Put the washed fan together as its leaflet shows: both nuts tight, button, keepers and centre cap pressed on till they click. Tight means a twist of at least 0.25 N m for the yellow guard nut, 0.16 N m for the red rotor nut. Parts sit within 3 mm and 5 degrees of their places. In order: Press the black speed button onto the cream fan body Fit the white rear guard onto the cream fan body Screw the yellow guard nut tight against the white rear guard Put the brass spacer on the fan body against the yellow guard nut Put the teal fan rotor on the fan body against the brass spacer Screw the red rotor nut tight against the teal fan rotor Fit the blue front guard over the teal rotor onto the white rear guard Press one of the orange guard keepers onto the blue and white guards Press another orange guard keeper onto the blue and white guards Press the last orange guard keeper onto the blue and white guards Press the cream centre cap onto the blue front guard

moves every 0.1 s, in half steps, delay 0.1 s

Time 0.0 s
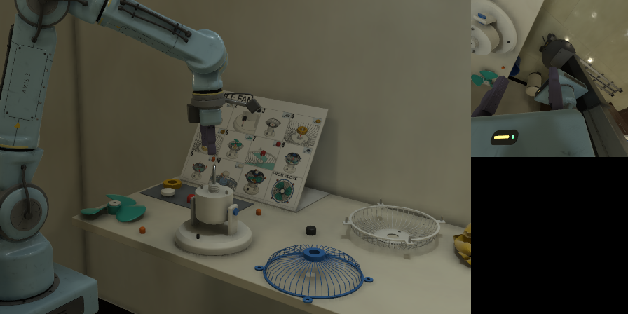C517 R489612602507600495518494402072e411534590

hold
R500494500
R500482500e500482500
R500464500e500464500
R500452500e500456500
R500450500e498458499
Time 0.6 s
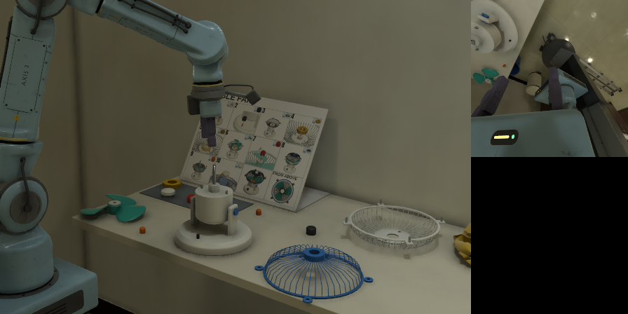C517 R489606602507600495518494402072e411530590

R500456500e498460499
R500462500e500460500
R500470500e504460501
R500484500e503472503
hold
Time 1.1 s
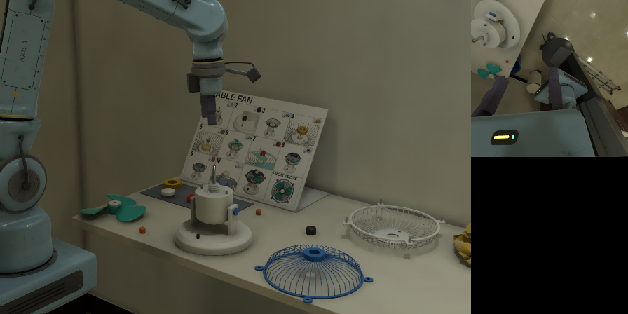C517 R489596602507600495518494402072e410519590

hold
hold
hold
R504496506503496499460
R509492514506492496460
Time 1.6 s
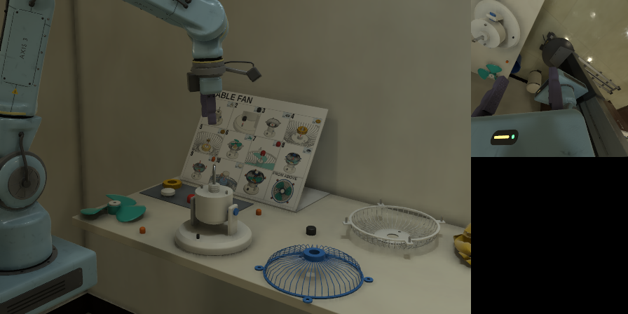C517 R489596602507600495519494402072e411517590

R519488529512484492460
R525484540515476489460
R525482540516476487463
R523482539514478486500
R521484534511480487500
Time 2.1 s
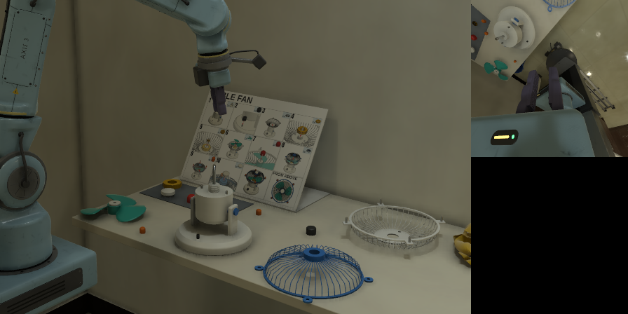C517 R495592610516598509535503406011e411517590

R519486533511482487500
R518488531511482487500
R519486529511482487500
R519486529511484489500
R519486529509484488500
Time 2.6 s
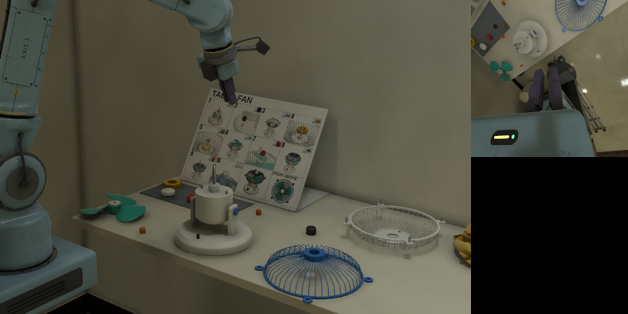C517 R500588619524594522551507415009e412518590

R519486529510484487500
R520486532510484485500
R520484532509482484500
R520484532509482484500
R519486529510484485500
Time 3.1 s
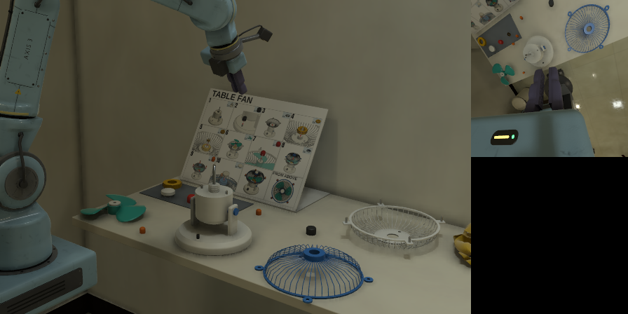C517 R506584627532589534565506424009e413518591

R519486529509486484500
R518486531509486484500
R518486531509486484500
R515488523505488487500
R507492514503492493500
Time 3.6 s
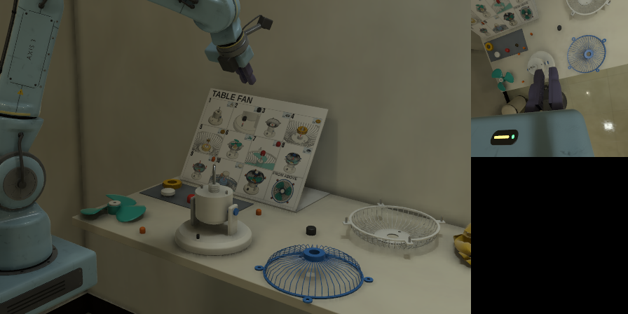C517 R511580635539580545575501434009e415518592

R504496506
hold
hold
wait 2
B503500500
B509500500
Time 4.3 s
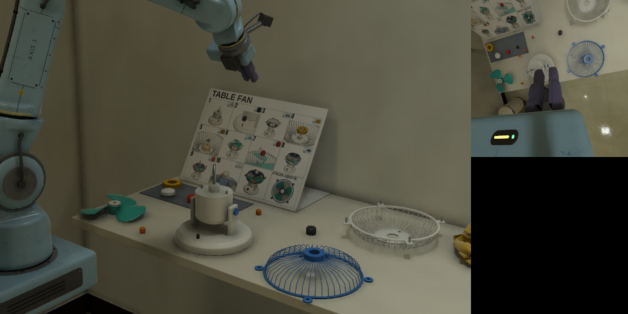C517 R511580636539579547577500436009e416519592

B514500500
hold
hold
R497498497501500498500
hold
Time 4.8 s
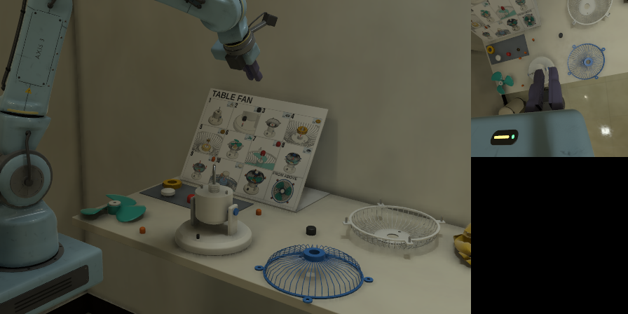C517 R514579639539579547577500436009e418519596

hold
hold
hold
hold
R504508501
R507520503
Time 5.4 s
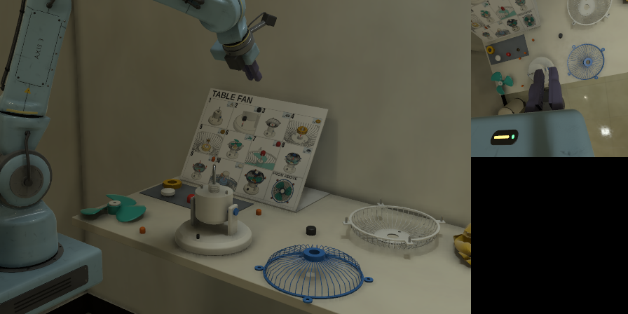C517 R514580640540579547577500436009e418519595

R516538509
R521556513503498499500
R530576516
R536588519503498499531
R537594521503498497500
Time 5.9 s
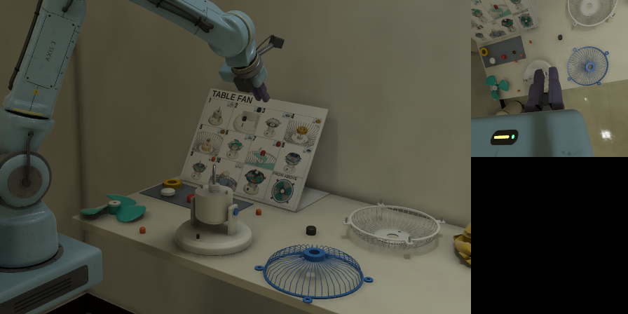C517 R520594643539578548577500437009e425521599

R538598519
R538596519503498499500
R539596520503498497500
R539596520
R537596521503498497500
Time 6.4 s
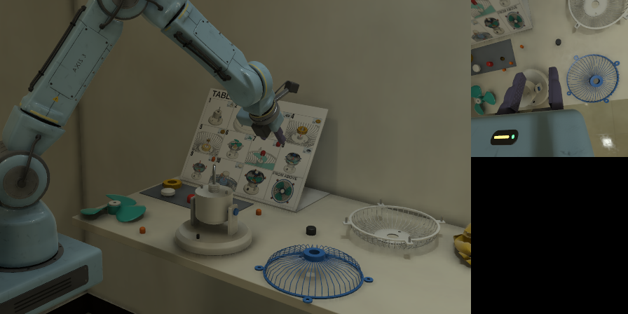C517 R530620648540576551578500438040e445532605

R537598521
R539596520503498497500
R537594521
R539596520503498497500e571574500
R539594522e566578503
